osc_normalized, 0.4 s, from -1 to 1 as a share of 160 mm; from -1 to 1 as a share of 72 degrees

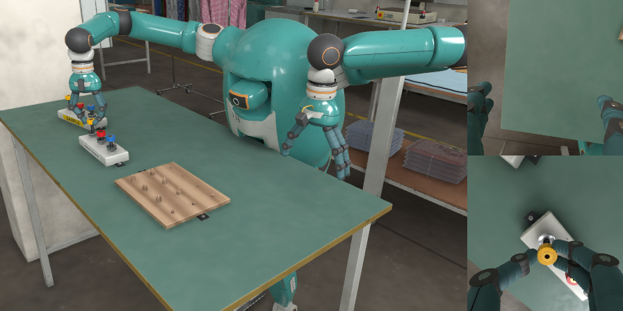R 489 -339 87, 1 1 -100, -70 71 0, 16, tips 0 -16 145, 12 17 146, -12 17 146. L 352 361 139, 0 0 -100, 0 -100 0, 126, tips 0 75 145, 12 -74 147, -12 -74 147. Camera 1068 763 531, -67 -60 -43, -67 74 2

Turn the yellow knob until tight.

[-0.013, -0.003, -0.004, 0.000, 0.003, -0.665, 0.98, 0.000, 0.000, 0.000, 0.000, -0.002, -0.001, 0.000, -0.006, 0.001, 0.000, 0.000, 0.000, 0.000, 0.000, 0.000, -1.00, 0.000, 0.000, 0.000, 0.000, 0.000, 0.000, 0.000, 0.000, 0.000]
